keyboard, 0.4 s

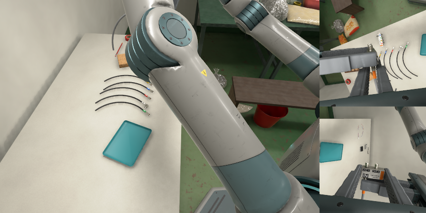R 30 287 682, -32 45 -83, -13 -89 -43, 54. L 0 299 691, 10 94 34, -28 35 -89, 16. Camera 1584, 0 76 65, 100 0 0

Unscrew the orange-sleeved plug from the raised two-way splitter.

R> d1 f1 w4 k16 j5 x10 L> f1 s2 i17 l5 z5
